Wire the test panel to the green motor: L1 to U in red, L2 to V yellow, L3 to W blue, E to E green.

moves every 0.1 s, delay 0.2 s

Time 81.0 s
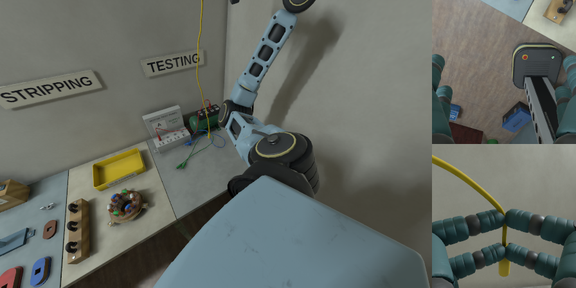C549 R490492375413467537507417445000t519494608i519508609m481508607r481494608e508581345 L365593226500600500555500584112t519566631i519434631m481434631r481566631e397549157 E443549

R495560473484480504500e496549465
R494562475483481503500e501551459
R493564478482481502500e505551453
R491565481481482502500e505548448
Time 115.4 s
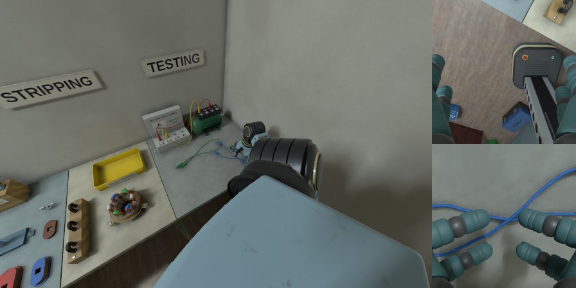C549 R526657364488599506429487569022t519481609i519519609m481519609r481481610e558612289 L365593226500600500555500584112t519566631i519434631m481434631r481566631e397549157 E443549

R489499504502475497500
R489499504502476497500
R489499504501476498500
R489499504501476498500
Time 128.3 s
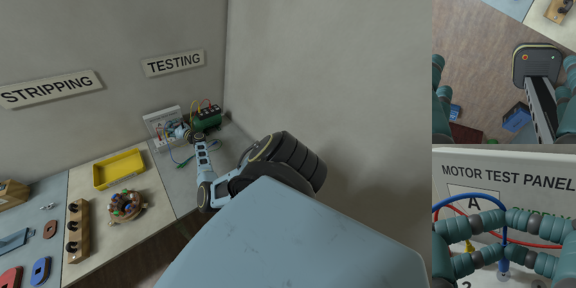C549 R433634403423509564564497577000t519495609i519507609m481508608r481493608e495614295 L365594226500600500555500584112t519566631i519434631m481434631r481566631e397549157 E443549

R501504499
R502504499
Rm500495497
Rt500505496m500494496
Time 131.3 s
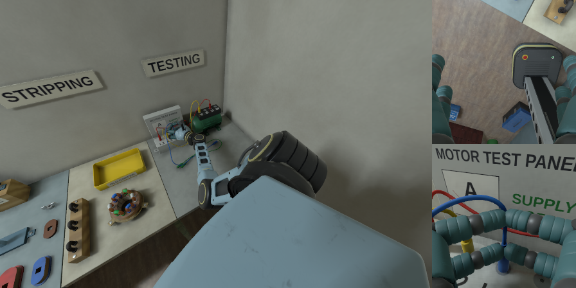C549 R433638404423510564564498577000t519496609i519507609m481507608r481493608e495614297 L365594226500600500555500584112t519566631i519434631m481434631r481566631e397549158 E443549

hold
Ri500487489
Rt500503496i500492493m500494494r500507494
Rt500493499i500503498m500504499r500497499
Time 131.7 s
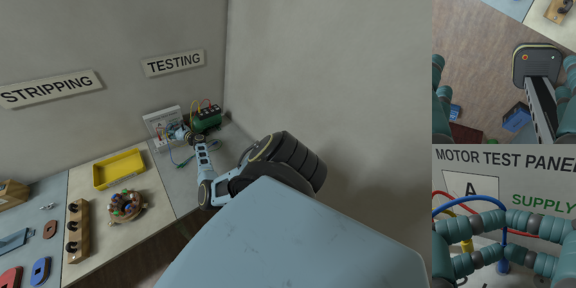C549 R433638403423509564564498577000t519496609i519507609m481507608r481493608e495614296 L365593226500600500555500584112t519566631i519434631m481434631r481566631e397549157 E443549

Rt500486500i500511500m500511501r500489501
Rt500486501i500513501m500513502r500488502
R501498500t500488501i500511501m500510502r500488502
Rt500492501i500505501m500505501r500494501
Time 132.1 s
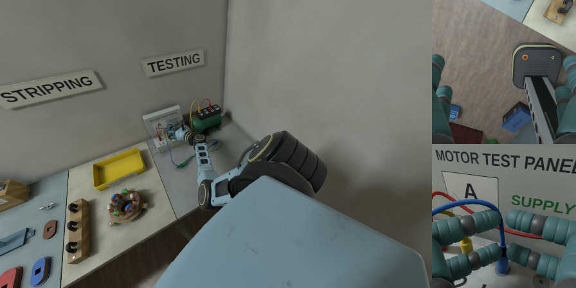C549 R433638403423509564564497577017t519483609i519516609m481517609r481484609e495614296 L365593226500600500555500584112t519566631i519434631m481434631r481566631e397549157 E443549

Rt500494500r500498500
R501498498t500497500r500501500
R504498497500499496500t500501500
R507495495500497491500t500503500
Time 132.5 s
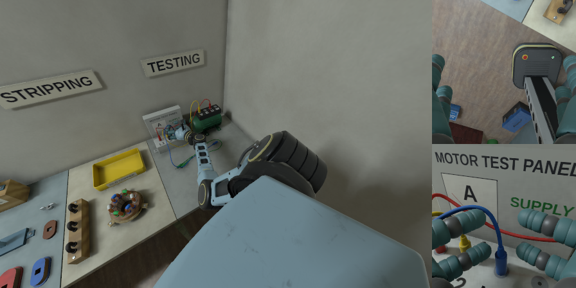C549 R433637404423508564564497577026t519477609i519519609m481519609r481480609e495614297 L365593226500600500555500584112t519566631i519434631m481434631r481566631e397549157 E443549

R510492493501495486500t500503500
R514490491501493482500t500503500
R516490490502492479500
R518490490502491478500
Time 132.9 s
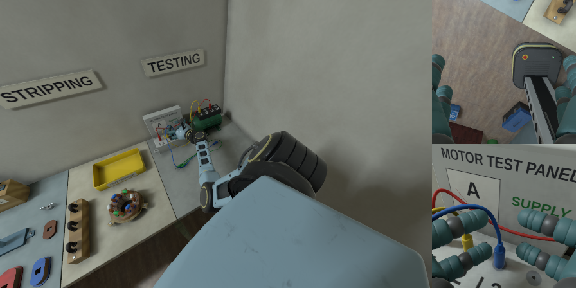C549 R436635401422518560559489580023t519480609i519519609m481519609r481481609e497615295 L365594226500600500555500584112t519566631i519434631m481434631r481566631e397549157 E443549

R519492490502491477500e508503501
R520493491502490477500
R521494492502490478500
R521495492502489478500
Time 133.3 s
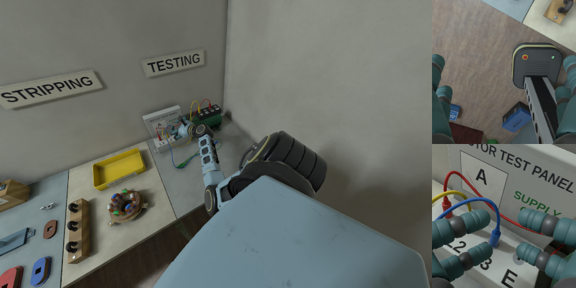C549 R441633398423536553546473585022t519481609i519519609m481519609r481481609e501617295 L365594226500600500555500584112t519566631i519434631m481434631r481566631e397549157 E443549

R521497492502489478500
R521498492502488478500
R522499493502488479500
R522500494502487479500
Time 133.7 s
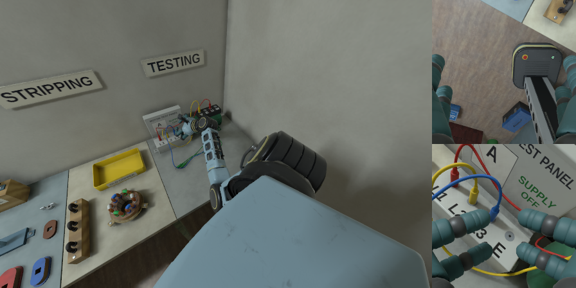C549 R448632395428553545527462588022t519481609i519519609m481519609r481481609e505618298 L365594226500600500555500584112t519566631i519434631m481434631r481566631e397549157 E443549

R523502494502487479500
R523503495502486479500
R524505495502486479500
R525506495502486479500
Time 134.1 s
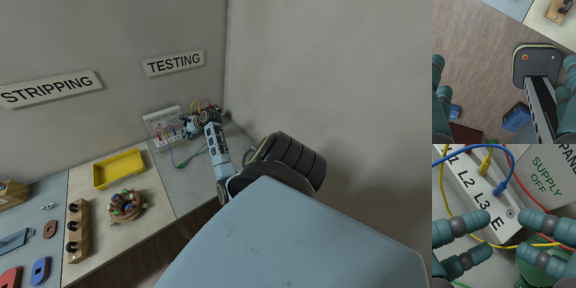C549 R456633393438570536502455589022t519481609i519519609m481519609r481481609e511618303 L365594226500600500555500584112t519566631i519434631m481434631r481566631e397549157 E443549

R526508495501486480500
R526509496501486480500
R526511496500485480500
R527513497499485480500
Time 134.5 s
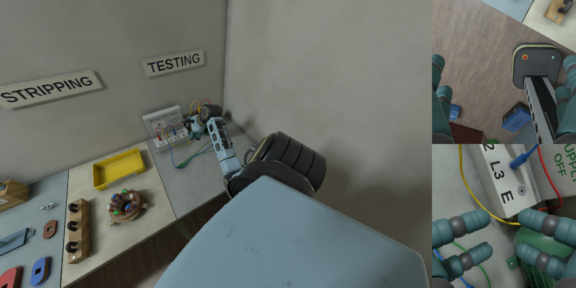C549 R463636392448580530481456587022t519481609i519519609m481519609r481481609e517617308 L365594226500600500555500584112t519566631i519434631m481434631r481566631e397549157 E443549

R527514497499485480500
R528516498498485480500
R528519498497485480500
R528521499496485480500
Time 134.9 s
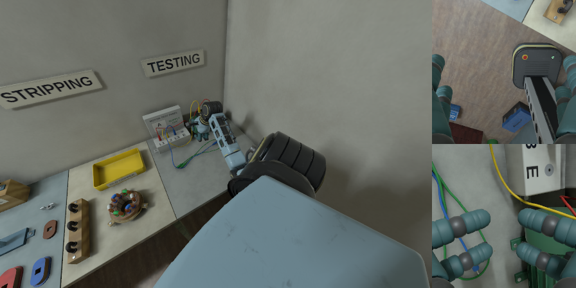C549 R471641391463591522457463582022t519481609i519519609m481519609r481481609e523615313 L365594226500600500555500584112t519566631i519434631m481434631r481566631e397549157 E443549

R529524499495486480500
R529527500494486481500
R526528500493488482500
R523528500492490484500
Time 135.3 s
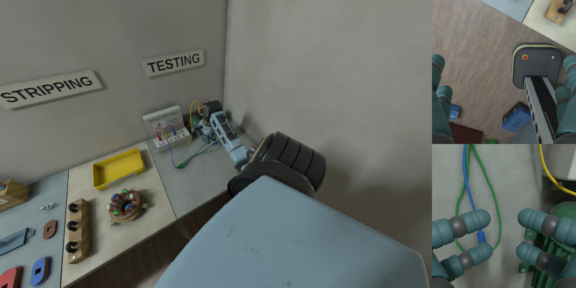C549 R482650390484598511436481574022t519481609i519519609m481519609r481481609e528612318 L365594226500600500555500584112t519566631i519434631m481434631r481566631e397549157 E443549

R517525500492493486500
R513521500493496489500
R507514500495498493500
hold
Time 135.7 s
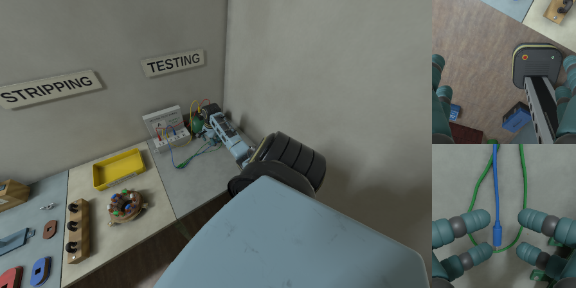C549 R487657390497600503429496570022t519481609i519519609m481519609r481481609e527610323 L365593226500600500555500584112t519566631i519434631m481434631r481566631e397549157 E443549

R502502499
hold
hold
hold
R500505499500502500500
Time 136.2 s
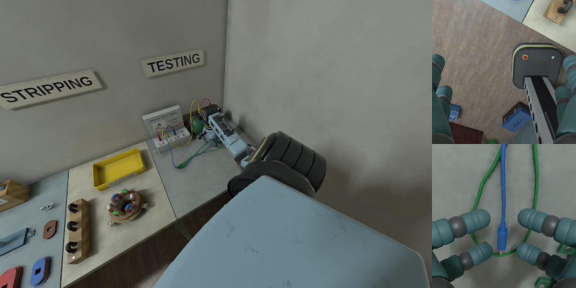C549 R488659390500600500428500570022t519481609i519519609m481519609r481481609e527609324 L365593226500600500555500584112t519566631i519434631m481434631r481566631e397549157 E443549

R500510499500504501500
R499516498500505501500
R500520498500506501500
R500521498500504500500
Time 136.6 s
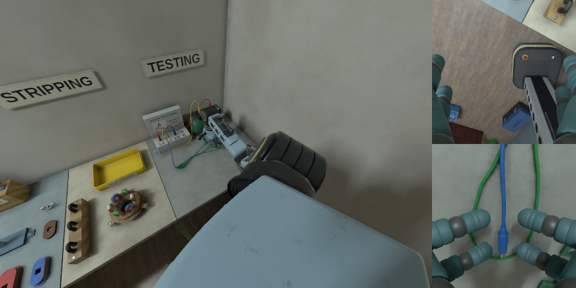C549 R488663390499600500431500572022t519481609i519519609m481519609r481481609e526609324 L365594226500600500555500584112t519566631i519434631m481434631r481566631e397549157 E443549

R500519499
R500513499
hold
hold
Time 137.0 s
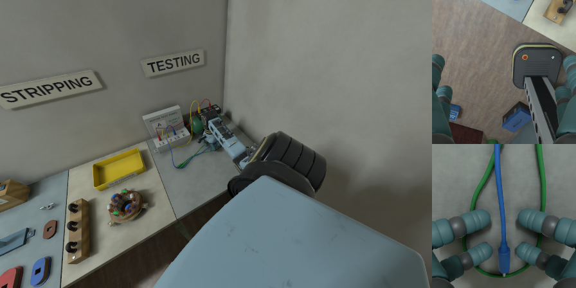C549 R487668390500600500433500574021t519481609i519519609m481519609r481481609e525610323 L365594226500600500555500584112t519566631i519434631m481434631r481566631e397549157 E443549

Rt500499500
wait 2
Rt500504500i500495500m500495500r500504500
hold
Rr500504500
Rt500504501i500496501m500496501r500504501
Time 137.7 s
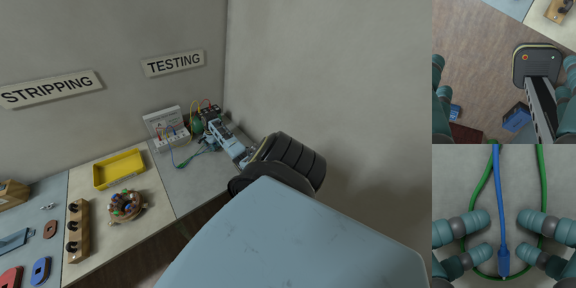C549 R487668390500600500433500574016t519484608i519516608m481516608r481484608e525610323 L365594226500600500555500584112t519566631i519434631m481434631r481566631e397549157 E443549

Rt500504501i500496501m500496501r500504501
Rt500504501i500496501m500496501r500504501
Rt500504501i500496501m500496501r500504501
Rt500504501i500495501m500496501r500504501
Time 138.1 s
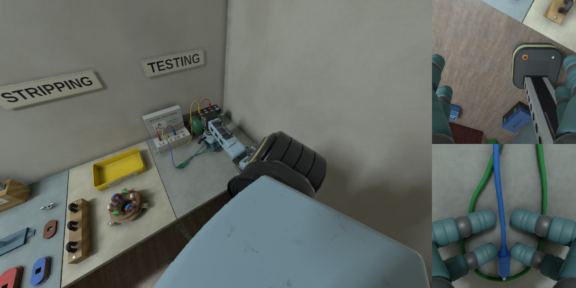C549 R487668390500600500433500574008t519488609i519512609m481512609r481488608e525610323 L365594226500600500555500584112t519566631i519434631m481434631r481566631e397549158 E443549

Rt500505500i500495500m500500501r500499500
Rt500505500i500495500m500501500r500499500
Rt500501499i500499499m500499499r500501499
Rt500503497i500494496m500494496r500507496
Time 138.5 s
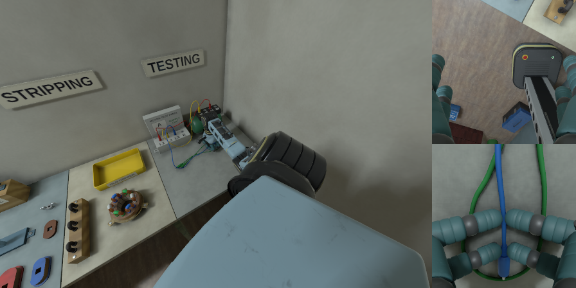C549 R487668390500600500433500574000t519492610i519508610m481510609r481489609e525610324 L365594226500600500555500584112t519566631i519434631m481434631r481566631e397549158 E443549

Rt500507494i500489491m500488492r500512492
Rt500509493i500486489m500486489r500514489
R501499499m500487490r500513490
R501493499
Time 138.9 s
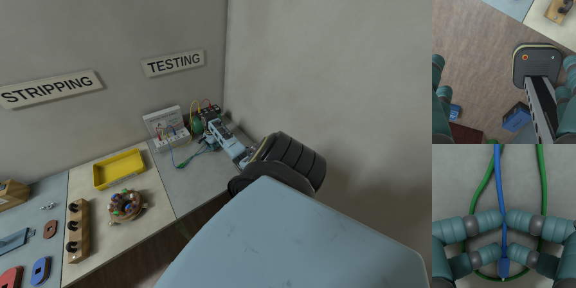C549 R487668390500600500433500574000t519492608i519508608m481509608r481491608e525610323 L365594226500600500555500584112t519566631i519434631m481434631r481566631e397549157 E443549

R501485500r500512491
R501476500
R501476499
hold
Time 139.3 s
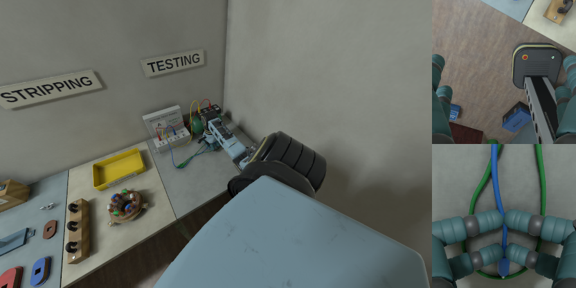C549 R487666390500600500433500574000t519493608i519507608m481508608r481492608e526610323 L365593226500600500555500584112t519566631i519434631m481434631r481566631e397549157 E443549

R501492499
hold
hold
hold
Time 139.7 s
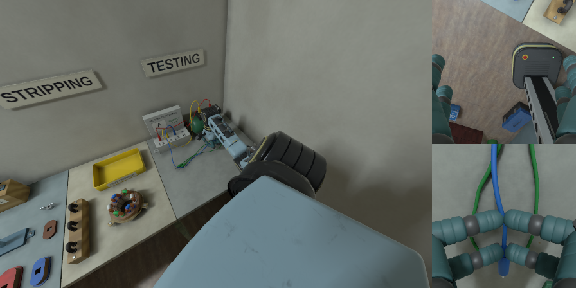C549 R487661390500600500433500574000t519493608i519507608m481508608r481492608e526609323 L365593226500600500555500584112t519566631i519434631m481434631r481566631e397549157 E443549

hold
R501490500502504503500
R502480501503508506500
R503470503505512509500e503506491
R504464505506515511500
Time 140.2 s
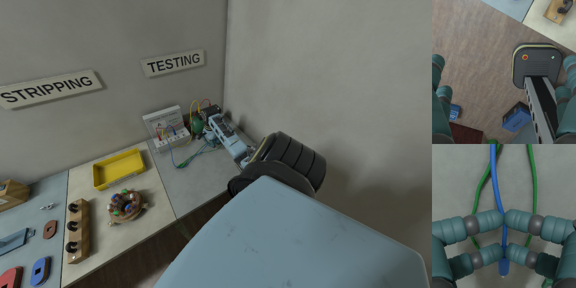C549 R488659390497600502436497577000t519493608i519507608m481508608r481492608e527610323 L365594226500600500555500584112t519566631i519434631m481434631r481566631e397549157 E443549

R506462508506517513500
R507462511506518514500
R508464513506518515500
R509465515506518516500
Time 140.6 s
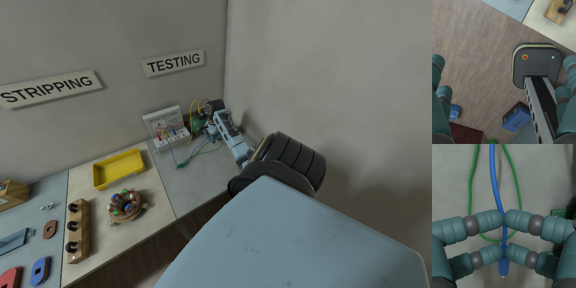C549 R488647393485598510451484586000t519493608i519507608m481508608r481492608e528612320 L365593226500600500555500584112t519566631i519434631m481434631r481566631e397549157 E443549

R509467517506518516500
R509469518505518516500
R509471520505518517500
R509473521505518517500
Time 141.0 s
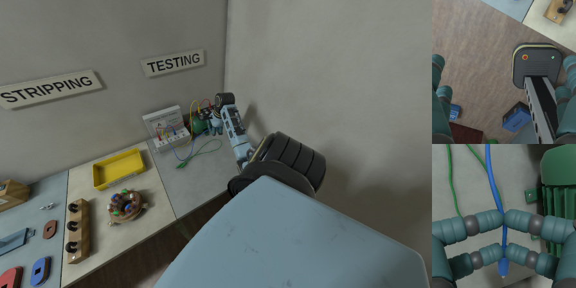C549 R491635399469593521476471593000t519493608i519507608m481508608r481492608e527612319 L365593226500600500555500584112t519566631i519434631m481434631r481566631e397549157 E443549

R509475522505517517500
R509476522505517517500
R508477522505517518500
R508479522505516518500
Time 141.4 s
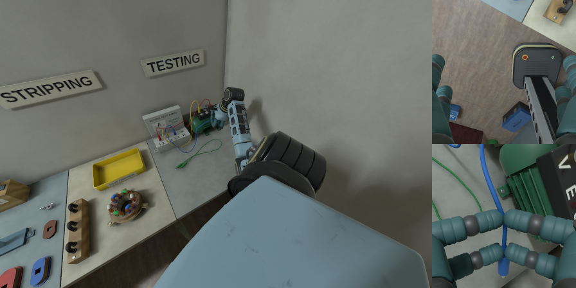C549 R493627407457584533501464593000t519493608i519507608m481508608r481492608e524612319 L365593226500600500555500584112t519566631i519434631m481434631r481566631e397549157 E443549

R508481523505516519500
R507482523504516519500
R507484524504515519500
R506485524505515519500
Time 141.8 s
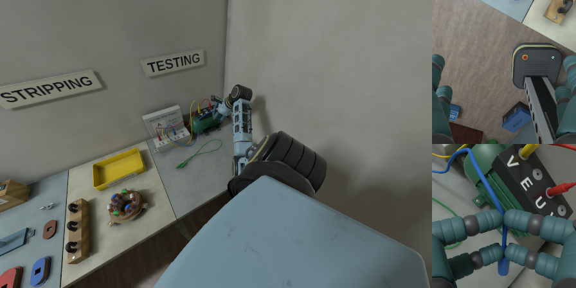C549 R495621414449574544522462590000t519493608i519507608m481508608r481492608e521612320 L365593226500600500555500584112t519566631i519434631m481434631r481566631e397549157 E443549

R505486524505514520500
R504488523505514520500
R503489523505514520500
R502490522505514520500
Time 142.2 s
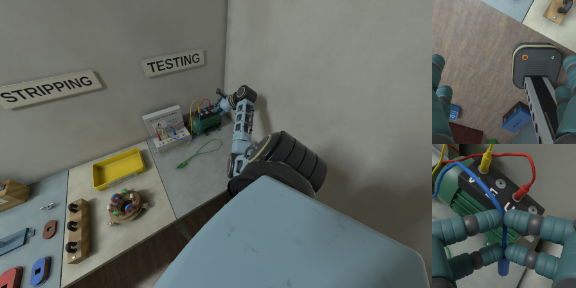C549 R496616423441557557546466582000t519492608i519507608m481508608r481492608e517611321 L365593226500600500555500584112t519566631i519434631m481434631r481566631e397549157 E443549

R501491522505513521500
R501492521506513521500
R500494521506512521500
R499495521507512521500
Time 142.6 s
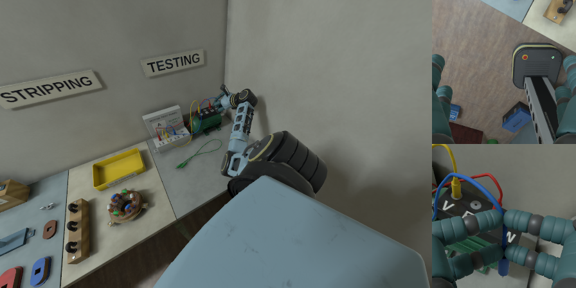C549 R497613431439540568564475572000t519492608i519507608m481508608r481492608e512610321 L365593226500600500555500584112t519566631i519434631m481434631r481566631e397549157 E443549

R497496520507511522500
R496497519507510522500
R494498518507510521500
R493499517507509520500
